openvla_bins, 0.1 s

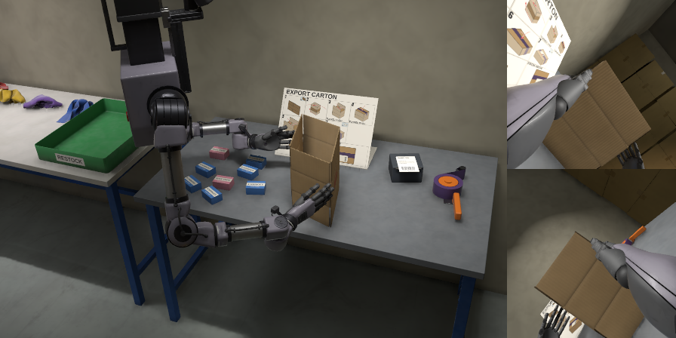R 166 69 1900, -5 -65 76, 98 -17 -8, 30, tips 55 104 74, 30 143 97, 5 154 101, -20 145 97, -44 120 88. L 102 -98 2169, 32 37 -87, -92 34 -20, 30, tips 55 -104 74, 30 -141 100, 5 -157 95, -20 -146 96, -44 -122 85. Base. Camera 2043, -7 -84 -54

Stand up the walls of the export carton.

128 129 128 128 128 128 77 128 128 128 128 128 128 128 128 128 128 128 128 128 128 128 128 129 128 128 128 128 78 128 128 128 128 128 128 128 128 129 128 128 128 128 128 128 128 128 128
